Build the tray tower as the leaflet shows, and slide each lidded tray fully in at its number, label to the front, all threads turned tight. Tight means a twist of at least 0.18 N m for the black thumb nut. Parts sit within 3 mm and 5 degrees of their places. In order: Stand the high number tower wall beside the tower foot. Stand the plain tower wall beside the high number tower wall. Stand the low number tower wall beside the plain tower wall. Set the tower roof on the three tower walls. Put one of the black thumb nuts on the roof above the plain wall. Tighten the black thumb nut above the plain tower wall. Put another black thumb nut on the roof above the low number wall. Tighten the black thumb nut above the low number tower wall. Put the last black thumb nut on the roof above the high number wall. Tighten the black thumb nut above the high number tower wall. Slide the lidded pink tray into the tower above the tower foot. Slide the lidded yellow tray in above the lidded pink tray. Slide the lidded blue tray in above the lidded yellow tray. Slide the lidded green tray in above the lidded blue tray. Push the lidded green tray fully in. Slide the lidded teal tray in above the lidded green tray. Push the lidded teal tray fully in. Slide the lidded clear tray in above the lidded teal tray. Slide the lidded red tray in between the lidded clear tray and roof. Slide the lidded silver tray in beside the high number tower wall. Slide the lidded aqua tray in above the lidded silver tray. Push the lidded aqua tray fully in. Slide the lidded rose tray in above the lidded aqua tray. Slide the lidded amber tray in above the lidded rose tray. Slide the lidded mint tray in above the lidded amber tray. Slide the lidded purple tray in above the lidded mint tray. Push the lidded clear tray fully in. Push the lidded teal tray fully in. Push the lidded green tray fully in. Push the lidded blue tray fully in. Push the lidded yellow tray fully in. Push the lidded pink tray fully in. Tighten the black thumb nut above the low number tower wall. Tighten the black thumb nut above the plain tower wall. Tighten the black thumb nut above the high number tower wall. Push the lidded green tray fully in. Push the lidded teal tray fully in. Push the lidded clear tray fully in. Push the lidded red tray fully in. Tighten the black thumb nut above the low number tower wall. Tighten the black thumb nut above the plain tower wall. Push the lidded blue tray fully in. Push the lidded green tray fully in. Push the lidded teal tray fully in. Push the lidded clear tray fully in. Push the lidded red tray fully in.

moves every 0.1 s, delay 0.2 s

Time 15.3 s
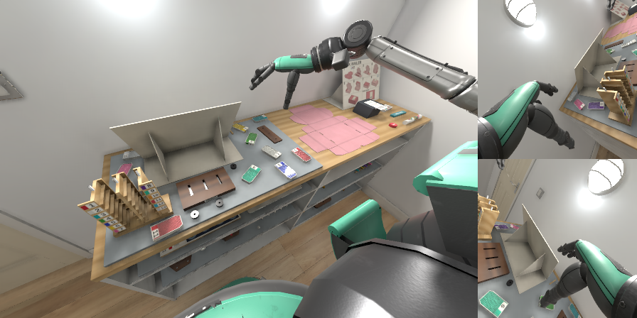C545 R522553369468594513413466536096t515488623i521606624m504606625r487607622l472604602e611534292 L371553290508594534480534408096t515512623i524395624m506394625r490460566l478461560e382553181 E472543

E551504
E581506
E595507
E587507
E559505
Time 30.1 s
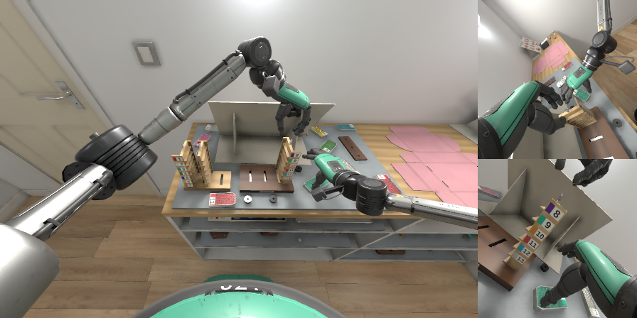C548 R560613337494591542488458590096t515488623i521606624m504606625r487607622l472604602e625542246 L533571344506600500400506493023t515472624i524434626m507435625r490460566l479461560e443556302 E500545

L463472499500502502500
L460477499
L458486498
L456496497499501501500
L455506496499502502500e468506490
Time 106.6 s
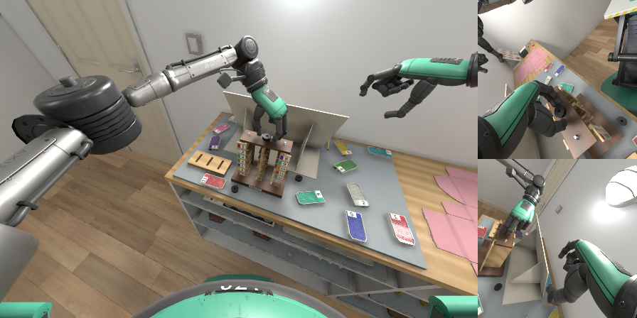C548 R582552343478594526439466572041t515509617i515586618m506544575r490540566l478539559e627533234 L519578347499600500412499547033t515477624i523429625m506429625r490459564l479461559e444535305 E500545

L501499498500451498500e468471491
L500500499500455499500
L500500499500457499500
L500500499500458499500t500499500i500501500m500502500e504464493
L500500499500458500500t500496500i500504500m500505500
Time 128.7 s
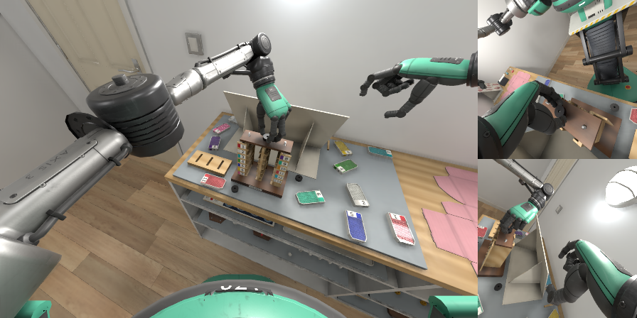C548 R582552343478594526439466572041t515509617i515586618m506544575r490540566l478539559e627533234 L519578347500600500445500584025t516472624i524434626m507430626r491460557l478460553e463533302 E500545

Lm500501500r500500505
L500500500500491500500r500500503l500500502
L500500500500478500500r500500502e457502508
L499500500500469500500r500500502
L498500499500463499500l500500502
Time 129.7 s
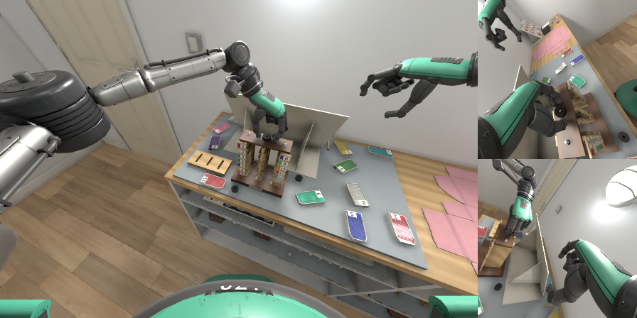C548 R582552343478594526439466572041t515509617i515586618m506544575r490540566l478539559e627533234 L519579347499600500400499509033t515477624i524429626m507429625r490460566l478461559e431533304 E500545

L500500499500457499500e493464492
L500499500500458499500t500498500i500503500m500503500
L500500499500458500500t500495500i500506500m500505500e510477497
L501501499500458500500m500506500e512499503
L501500500500455500500t500496500i500506500m500503500
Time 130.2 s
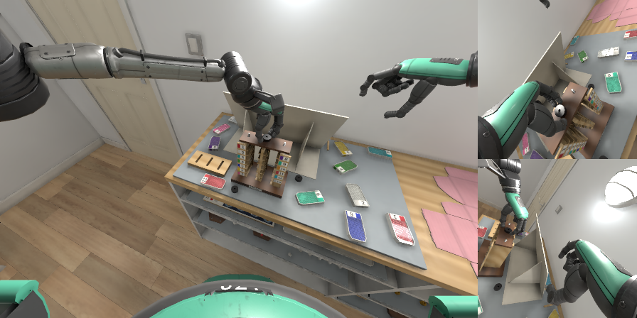C548 R582553343478594526439466572041t515509617i515586618m506544575r490540566l478539559e627533234 L519579347500600500425500434031t515476624i524431626m507430626r490460566l479461560e423516300 E500545

L501499501500449500500t500496500i500506500m500499500
L500499500501451501500t500501500i500504500
L500499499501470501500t500497499i499502499m500504499
L500500499500496500500t500493498i499502498m500507498r500499498l500500498
L499500500499526500500t501490497i499504498m499508497r500500497l500500497
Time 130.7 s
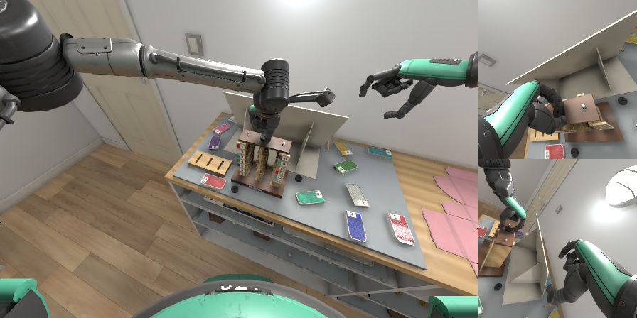C548 R582553343478594526439466572041t515509617i515586618m506544575r490540566l478539559e627533234 L519579347500600500498500400021t515472624i524439626m507432626r490460566l479461560e435514302 E500545

L498500500499547500500m499506498e465509497
L498500500500552500500t499491498r500500497l501500497
L499499500500549500500i499504499r500500497
L501499500500546500500l501499498
L501499501500544499500r500500497l500500498
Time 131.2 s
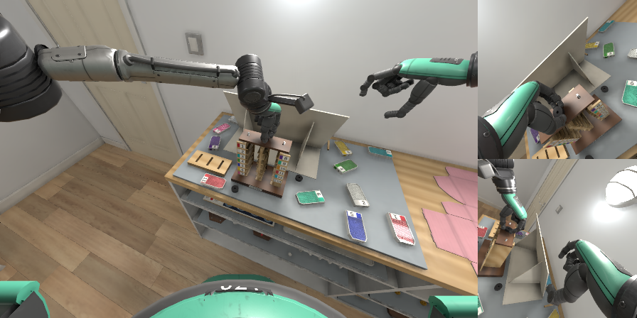C548 R582552343478594526439466572041t515509617i515586618m506544575r490540566l478539559e627533234 L520579346499600500441500419017t517469624i524439625m506435625r490460562l479461556e426517301 E500545

L500499501499544499500e499524503
L499499501499544499500t498491497r500499497l500500498
L500499501500544499500e519521507
L501499500500547499500
L501499501500553500500t497492498r499499499l500499499
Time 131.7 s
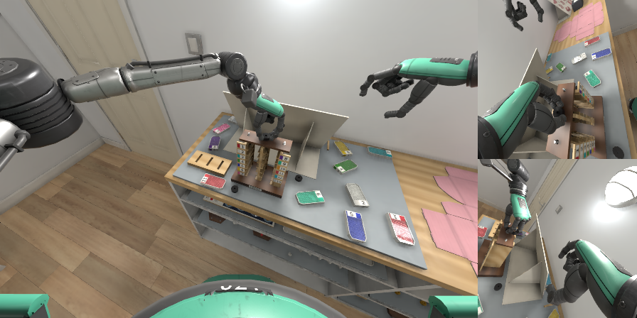C548 R582552343478594526439466572041t515509617i515586618m506544575r490540566l478539559e627533234 L519579347499600500401499488017t516469624i523440625m506435625r491460558l479460553e424529302 E500545

L501499500500553500500
L501499499499545500500
L500499500500537501500i500503499r500499499l500499499
L500499500500532501500
L500498499500520501500
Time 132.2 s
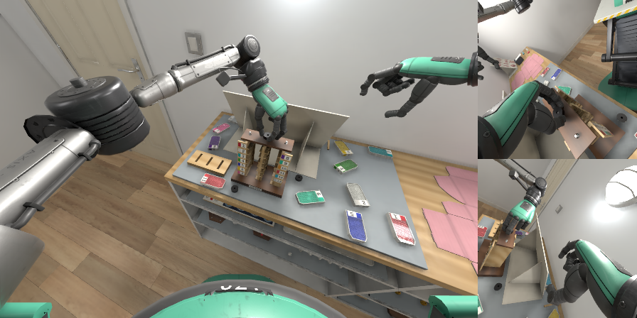C548 R582552343478594526439466572041t515509617i515586618m506544575r490540566l478539559e627533234 L519578347501600499427501568017t515470624i523440625m506435625r490459557l478459552e447535305 E500545

L500498499500508501500
Lt499490498m501507498r500499500
hold
hold
Lt499492498m500506498
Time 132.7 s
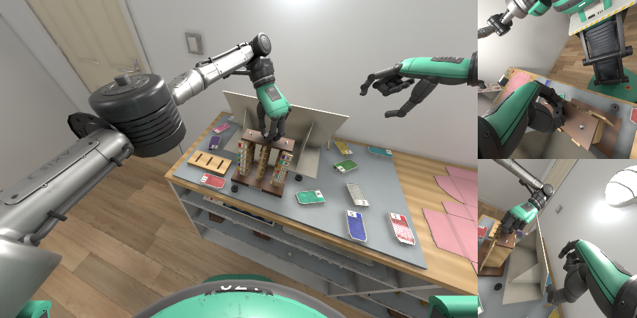C548 R582552343478594526439466572041t515509617i515586618m506544575r490540566l478539559e627533234 L519578347500600499446501584017t515469624i524440625m506435626r490457556l478458551e464533302 E500545

Lt499497499i500501500m500503499
Lt500501500i500499500m499500500
Lt500501500m500499500
Lt500502500i500498500m500498500
Lt500502500i500497500m500497500
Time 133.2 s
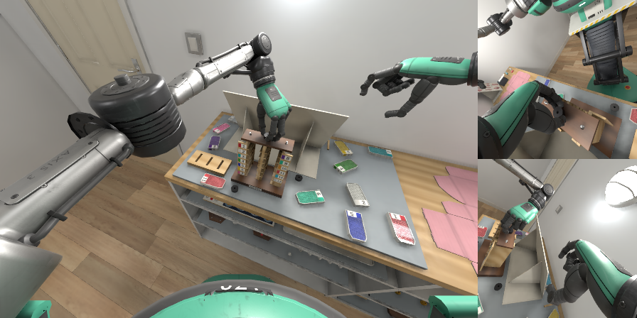C548 R582552343478594526439466572041t515509617i515586618m506544575r490540566l478539559e627533234 L519578347500600500446500584019t515471624i524439625m506434626r490457556l478458551e464533302 E500545

Lt500504500i500495500m500496500
Lt500505500i500493501r500500503l500501501
Lm500498500r500500504l501502505
Li500496500m500499499r500504505l500501504
Lm500500499r500502506l500501503
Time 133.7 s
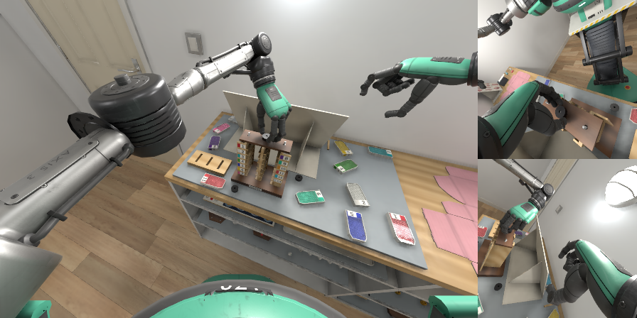C548 R582552343478594526439466572041t515509617i515586618m506544575r490540566l478539559e627533234 L519578347500600500446500584031t515476625i524432626m507429626r490457559l478460553e464533302 E500545

Lr500500503l501502503
L500500500500499500500i500499500r500499503
L500500500501488500500r500500502l501501502e474500508
L499500500501475500500l500500501
L497499499500468499500r500501501
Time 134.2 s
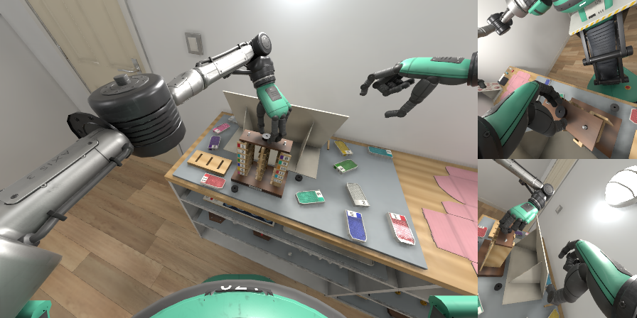C548 R582552343478594526439466572041t515509617i515586618m506544575r490540566l478539559e627533234 L520578347500600500444500583032t515477624i524430625m506429625r490459564l479462557e464533302 E500545

L498500499500461499500l500499501e443502503
L500500499500452499500r500500501
L500499498500447499500l500499501e443489493
L500499498500449499500e456477491
L500499499500452499500
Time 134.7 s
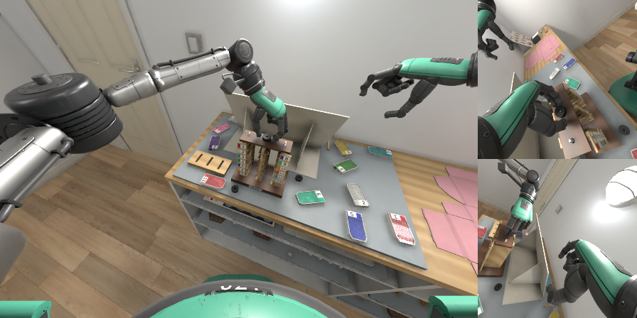C548 R582552343478594526439466572041t515509617i515586618m506544575r490540566l478539559e627533234 L519579347499600500403499525033t515477624i524430625m506429625r490460566l479461559e436534304 E500545

Re500500500 L500500499500455499500e484465491
L500499499500457499500
L500500499500458499500t500496500i500502500m500503500
L501500499500458500500t500495500i500504500m500505500e512477497
L501500500500457500500t500495500m500505500e516496503
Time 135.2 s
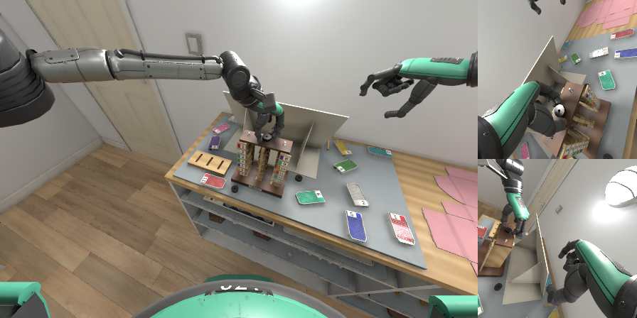C548 R582552343478594526439466572041t515509617i515586618m506544575r490540566l478539559e627533234 L519579347500600500417500444033t515477624i524430625m506429625r490460566l479461559e423518300 E500545

L500499500500454500500t500495500i500504500m500499500
L500500500500448500500t500496500i500504500m500498500
L501499500501454500500t500496500i500504500
L501500500501474501500t500495500i500505500
L500500500500503501500t500499500i499500500m500501500
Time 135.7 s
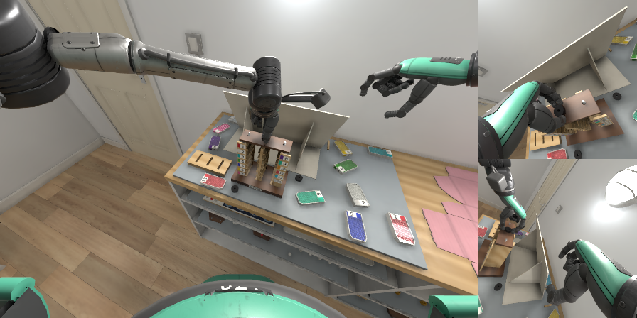C548 R582552343478594526439466572041t515509617i515586618m506544575r490540566l478539559e627533234 L520579346501600500488500401022t515470625i524435625m507431625r490460566l479461559e433512301 E500545

L499500500499532500500t501496498i499501499m500503499r500500499
L498500500499549500500t501491497i499503499m500505499r500500497l500500498
L497499500500551500500t501489496i499505498m500506498l501500497e467513497
L499499500500548499500r500500497
L501499500500546499500t499491497r500500497l501499497
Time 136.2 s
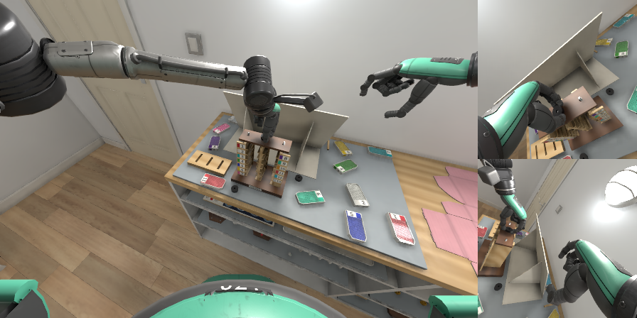C548 R582552343478594526439466572041t515509617i515586618m506544575r490540566l478539559e627533234 L520579346499600499453499412018t516467624i524437625m507432625r490460564l479461558e429515301 E500545

L501499501500544499500i500504499
L501498501500544499500r500500497l500500498e501536505
L500498501500547499500r500500497l500500498e513542507
L499499501499550499500
L500500501499553500500r500499497l500499498
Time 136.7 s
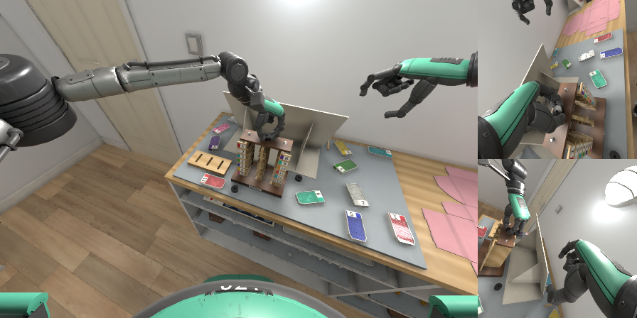C548 R582552343478594526439466572041t515509617i515586618m506544575r490540566l478539559e627533234 L519579347499600500403499476017t516467624i524438625m507432625r491460560l479460554e422528302 E500545

L501499501500556500500
L501499499501550500500
L501499499500541500500t498491497r499499499l500499499e555489498
L500499500500535501500
L500497500501526501500t499496499i500502500m500503499
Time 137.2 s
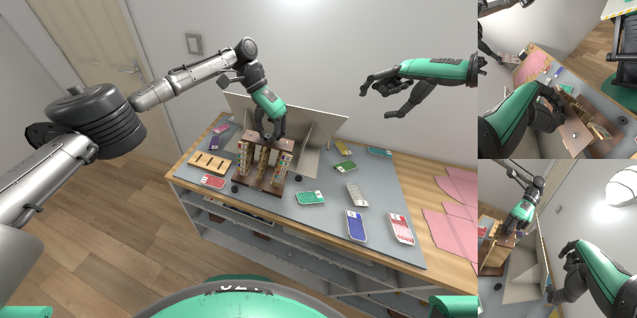C548 R582553343478594526439466572041t515509617i515586618m506544575r490540566l478539559e627533234 L519579347501600500423501563017t516467624i524438624m507432625r491459557l479459552e444538305 E500545

L500497500501513501500t501500500i500499500m500501500r501501500l500501501
L499498500501504501500t501501500m500499500
Lt500502500i500498500m500498500
Lt500502500i500498500m500498500
Lt500503500i500497500m500497500
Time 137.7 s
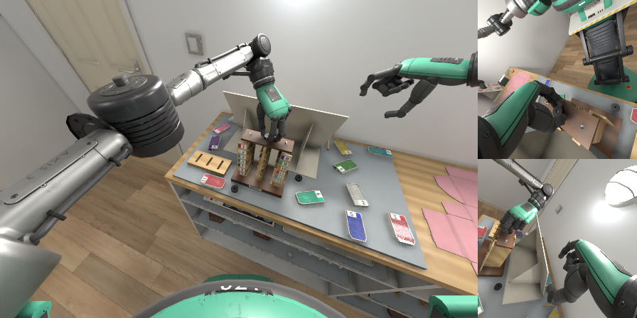C548 R582552343478594526439466572041t515509617i515586618m506544575r490540566l478539559e627533234 L519579347501600500446501584020t517468624i524437625m507431625r491459557l478459552e463534302 E500545

Lt500503500i500496500
Li500497500m500499500
Lm500501500
hold
L500500500500492500500
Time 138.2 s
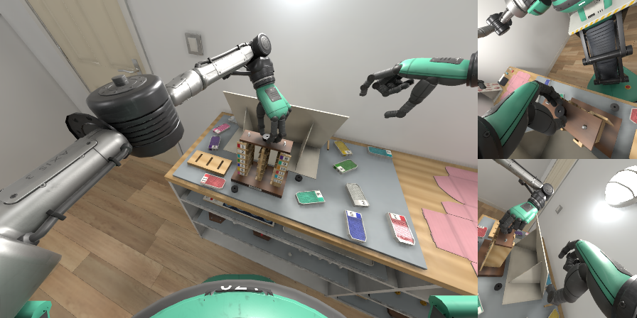C548 R582552343478594526439466572041t515509617i515586618m506544575r490540566l478539559e627533234 L519578347500600500446500584027t517472624i524432625m507428625r491459557l478460552e463534302 E500545

L500500500500479500500e459501508
L499499500500470500500t500502500r500500501l501500501
L498499499500464499500t499503500i500499500r500501502
L499500499500454499500l500500502
L500500499500447499500t499502501i500498501r499501502l500502503e442493495
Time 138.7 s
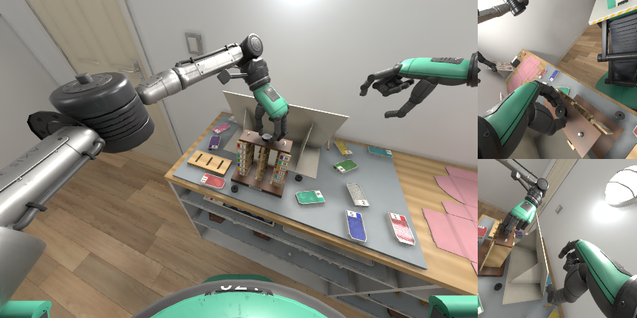C548 R582552343478594526439466572041t515509617i515586618m506544575r490540566l478539559e627533234 L519578347499600500422499562027t516473624i524432625m507429625r491459557l479460553e450534305 E500545

L500499499500448499500t499502501r499499504
L500499498500451499500r499500504l501502503e467471491
L501500499500454499500l500500502
L500500499500457499500t500501500r500500502l501500502e493462492
L500500499500458500500t500497500i499503500m500502500r500500503l500499503
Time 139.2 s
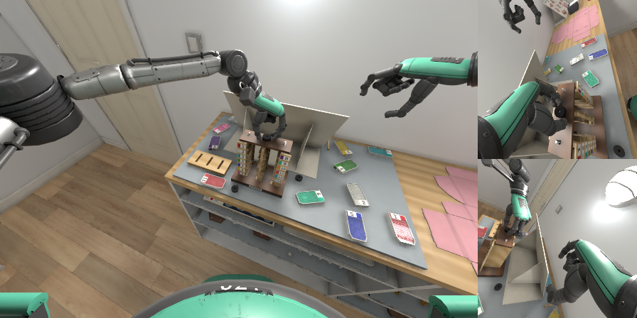C548 R582552343478594526439466572041t515509617i515586618m506544575r490540566l478539559e627533234 L519578347499600500403499476032t515476625i524430626m507429625r490460562l479462557e424528302 E500545

L500500499500458500500t500493500i499506500m500505500e509474496
L501500499500458500500i500506500m500505500r500500502e511497502
L501499501500455500500t500494500i500506500m500505500
L500500501500449500500t500495500i500506500m500499500
L500499500501450500500t501497499i500502499m500502499
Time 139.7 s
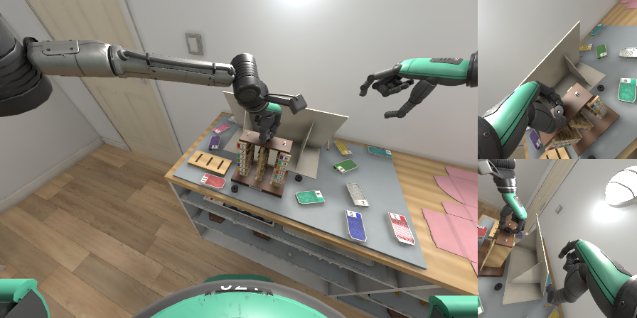C548 R582552343478594526439466572041t515509617i515586618m506544575r490540566l478539559e627533234 L519578346500600499448499415022t515471625i524435626m507433626r490460566l479461560e425514300 E500545

L501500499501468500500t501493497i499503498m500504498r500500499l500500499
L500500500500493501500t502489497i499505498m499507498r500500497l501500497
L499500500499524501500t502489497
L498499500499546500500t502491498i499504499m500505499r500500497
L498499500500551500500i499505499r500500497l501500497e465513497
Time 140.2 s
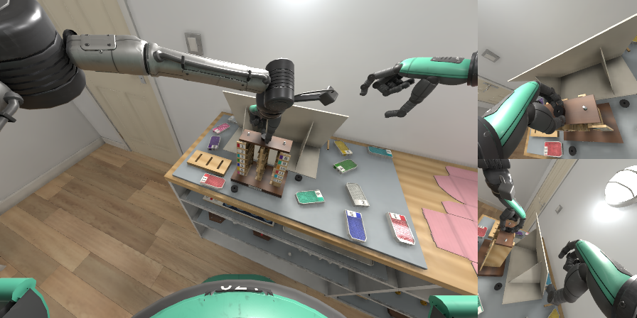C548 R582552343478594526439466572041t515509617i515586618m506544575r490540566l478539559e626533234 L519579346500600500494500400020t515470624i524437625m506434625r490460564l479461558e437513302 E500545

L499499500500549499500t499490497m500505498
L501499500500547499500t499489497i499506498r500500497
L501499500500545499500m500506498r500500497l500500498
L501499501500543499500t498489497l500500498e500525504
L500499501499543499500r500499498l500500498e509521505
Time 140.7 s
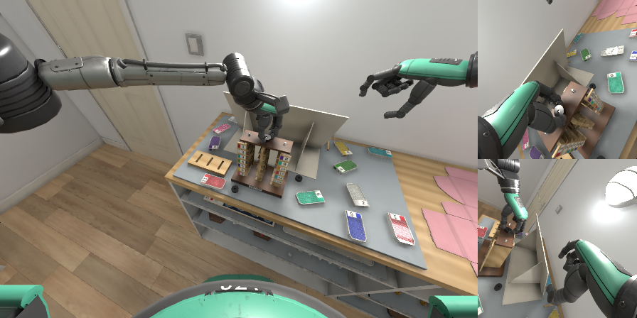C548 R582553343478594526439466572041t515509617i515586618m506544575r490540566l478539559e627533234 L519579347499600500419500442019t517469624i524437625m506434625r490460560l479461555e422521301 E500545

L499499500500545500500
L500498500500547500500
L500499501500552500500r499499499l500499499
L501499501500553499500
L501500500500546500500e556499500
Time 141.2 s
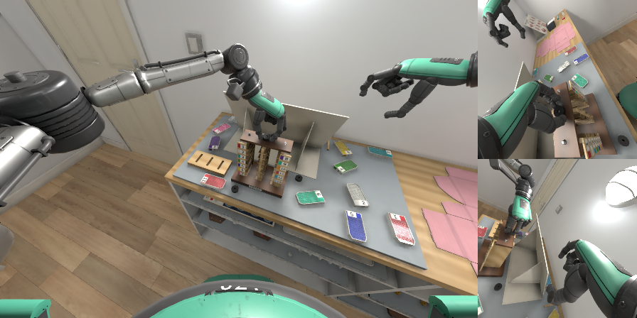C548 R582552343478594526439466572041t515509617i515586618m506544575r490540566l478539559e627533234 L519579347499600500402500521019t516469624i524437625m506434625r490459558l479461552e429533304 E500545

L500500500501538501500t498489497r500499499l500499499
L500499500501533501500
L500498499500522501500
hold
hold
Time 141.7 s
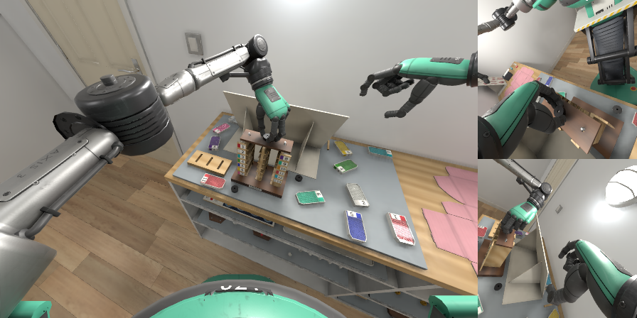C548 R582552343478594526439466572041t515509617i515586618m506544575r490540566l478539559e627533234 L520579347501600499443501582019t515469624i524437625m506434626r490458556l478459551e458534303 E500545

hold
hold
hold
Lt499492498i499504499m500505498r500499500l500499500
Lt500497499i500501499m500502499l500499500
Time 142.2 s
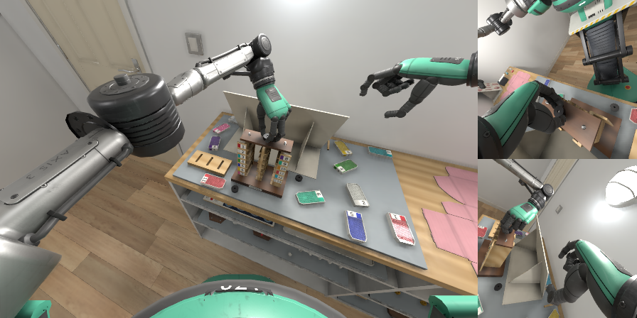C548 R582552343478594526439466572041t515509617i515586618m506544575r490540566l478539559e627533234 L519579347500600500445500584019t515469624i524437625m506434626r490458556l478459551e464533302 E500545

Lt500501500i500499500m500499500r500501500l500501500
L499499500t500501500i500499500r500501500l500501500
Lt500502500i500498500m500498500
Lt500502500i500497500m500497500
Lt500506500i500494500m500494500r500500501l501500501
Lm500497500r500500504l501502503
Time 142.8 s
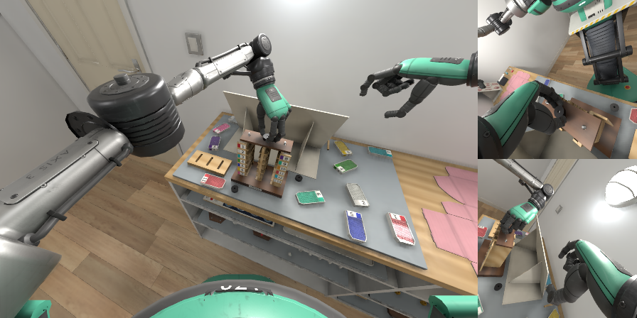C548 R582552343478594526439466572041t515509617i515586618m506544575r490540566l478539559e627533234 L519579347500600500445500584023t515472625i524436625m506432626r490459556l478459551e464533302 E500545

Li500496500m500499500r500501504l501501505
Lr500501507
L500499500500498500500l500500502
L500500500500486500500m500501500r500500504l500500502
L500500499500474499500r500500502e448504510
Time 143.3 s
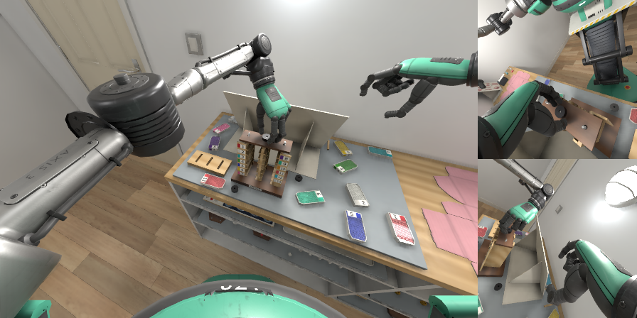C548 R582552343478594526439466572041t515509617i515586618m506544575r490540566l478539559e627533234 L519578347500600500445500584033t515477625i524430625m506428626r490460561l478461555e464533302 E500545

L498500499500468499500r500500502l500500502
L498500499500460500500
L500500499500450500500l500500502e439496496
L500500499501447499500l501500501
L500499498501449499500l501500501e458477491
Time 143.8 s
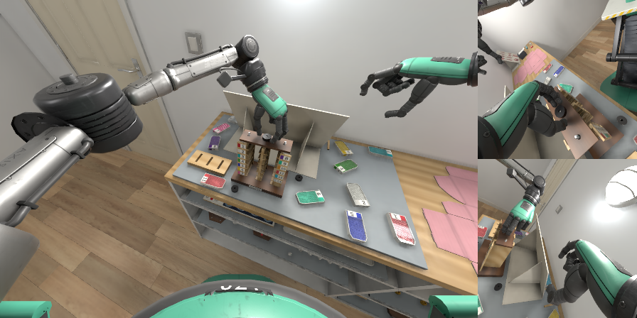C548 R582552343478594526439466572041t515509617i515586618m506544575r490540566l478539559e627533234 L519578347499600500413499549033t515477625i524429625m506429626r490460566l478461558e441534305 E500545

L501499498500452499500e474467491
L501500499500456499500
L500501499500459499500
L500499500500467499500e503471494
L500499500500482499500
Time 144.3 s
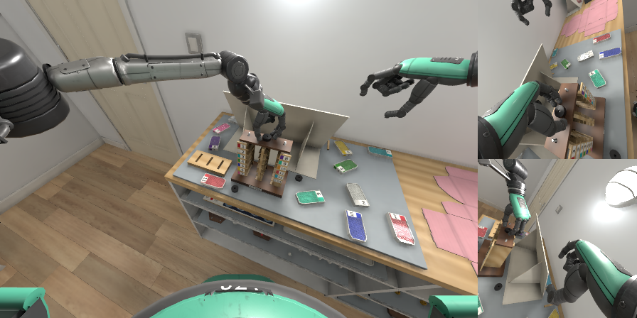C548 R582552343478594526439466572041t515509617i515586618m506544575r490540566l478539559e627533234 L519579347499600500411499455033t515477625i524429625m506429626r490460566l479461559e423518300 E500545

hold
hold
hold
hold
L501500501
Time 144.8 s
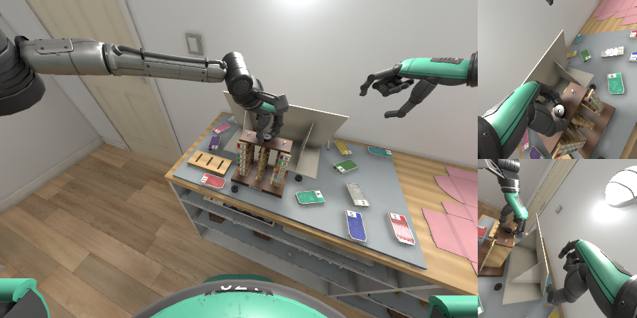C548 R582552343478594526439466572041t515509617i515586618m506544575r490540566l478539559e627533234 L519579347500600500423500436033t515477625i524429625m506429626r490460566l479461559e423514299 E500545

L502500501t500496500i500502500m500504500
L501500501t500494500i500504500m500506500
hold
Lt500495500i500504501m500506500
Lt500495500i500504501m500506500
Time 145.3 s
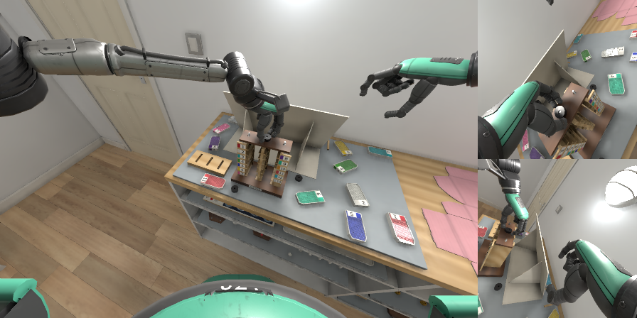C548 R582552343478594526439466572041t515509617i515586618m506544575r490540566l478539559e627533234 L520579347500600500423500436028t515475625i524431625m506433626r490460566l479461559e424514300 E500545

Lt500500499i500505500m500503500
Lt500500499i500507499m500500499
Lt500496499i500503499m500503499
Lt501485497i499505498m500507497r500500498l500500499
Lt502477494i498508497m500511496r500500497l500500497
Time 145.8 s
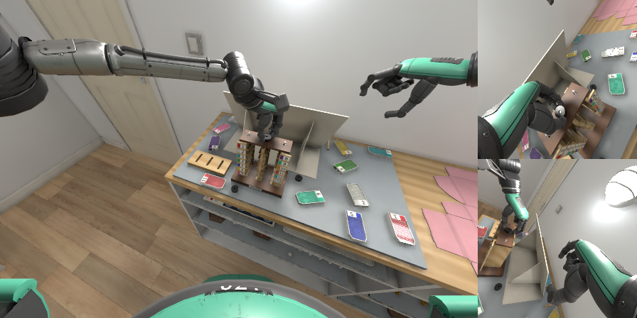C548 R582552343478594526439466572041t515509617i515586618m506544575r490540566l478539559e627533234 L520579347500600500423500436022t515473625i524437626m506437626r490460566l479461559e424514300 E500545

Lt502477493i498510497
Lr500500497
L500499500500502500500t502479494r500500497l501499498
L500499500500510500500i498511497l501499498
L500499500500518500500m499511495r500500497l501499498
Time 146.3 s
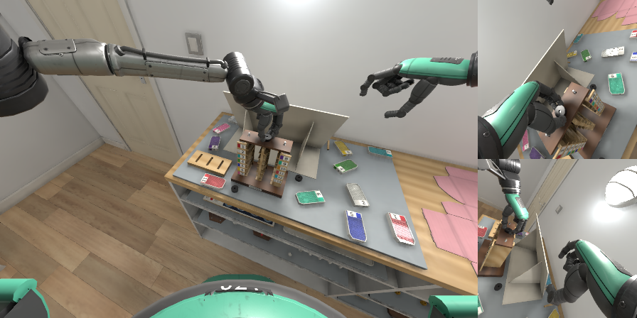C548 R582552343478594526439466572041t515509617i515586618m506544575r490540566l478539559e627533234 L520579347500600500423500436018t515471625i524437626m507438626r490460563l479461557e424515300 E500545

L500499500500522500500t501480493r500500497l500500498
L500499500500523500500
L500499500500522499500t500480493r500499497l500500498
L500499499500519499500
L500499499500511500500e504505502
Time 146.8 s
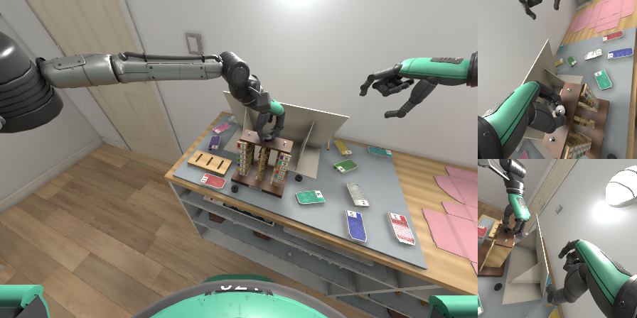C548 R582552343478594526439466572041t515509617i515586618m506544575r490540566l478539559e627533234 L520579347500600500407500462018t517470625i524437626m506438626r491460559l479460553e423522301 E500545

L500499499500504500500r499499499l500499499
hold
hold
L499499500500520501500r500498499
L499499501500538501500
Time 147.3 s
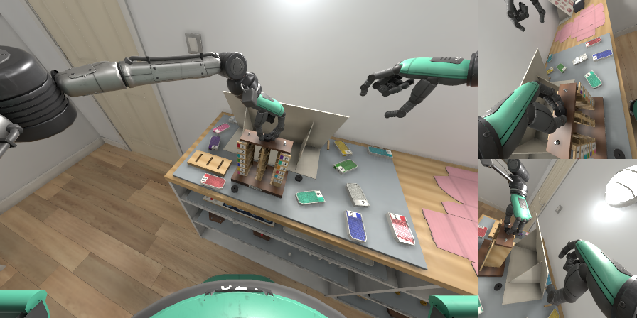C548 R582552343478594526439466572041t515509617i515586618m506544575r490540566l478539559e627533234 L520579347501600500402501479018t516470625i524437626m506438625r490458557l479459551e424526302 E500545

L501500500500531499500t499479493i498512496m500511495
Lt500476492i498513496m500512495
Lt499477492
Lt499480493i498511496m499511495
hold
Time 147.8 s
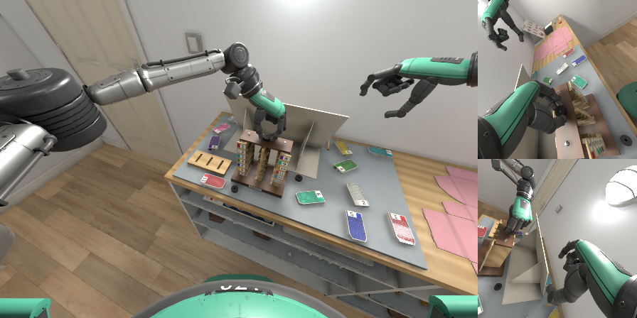C548 R582552343478594526439466572041t515509617i515586618m506544575r490540566l478539559e627533233 L520579347501600500402501517018t516470625i524437626m506438625r490457556l478459551e430532304 E500545

hold
L499499501500521501500e523502504
L499499501500539501500
L501499499500531499500t501479493
Lt501476492i498512497m500512495
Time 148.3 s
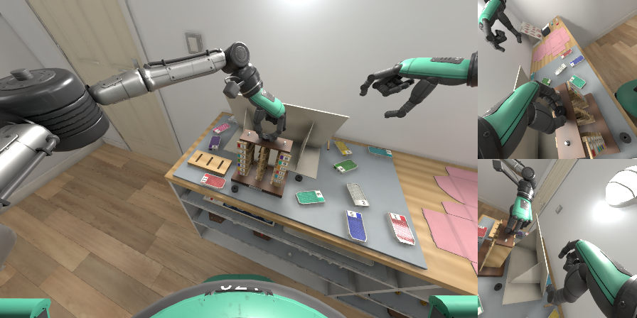C548 R582552343478594526439466572041t515509617i515586618m506544575r490540566l478539559e627533234 L519579347500600500404500528018t515470625i524438625m505438625r490457556l478459551e434533304 E500545

Lt500478493i498511497
Lt500476492i498512496
Lt500474490i497513495m500514493
Lt501473490i497514495
L501500500500505501500
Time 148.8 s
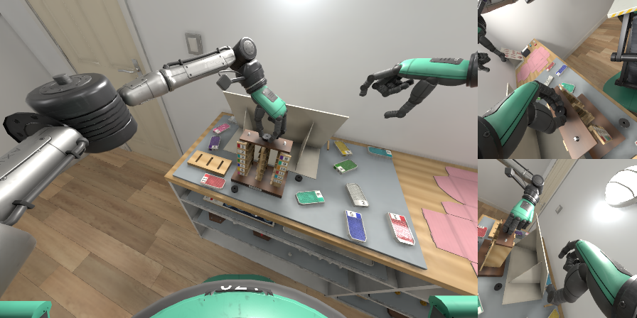C548 R582552343478594526439466572041t515509617i515586618m506544575r490540566l478539559e627533234 L520579347501600500415501553017t516470625i525438626m505438626r490457556l478459551e442534305 E500545

L500499501500519501500t500477492i498511496m501512495
L500499501500532500500t499480493i498510496m501511495
L501499500500529500500t499476492i498512496m501512495
L501499499500515500500t499474490i497513495m500513494
Lt499473489i497514495m500514493
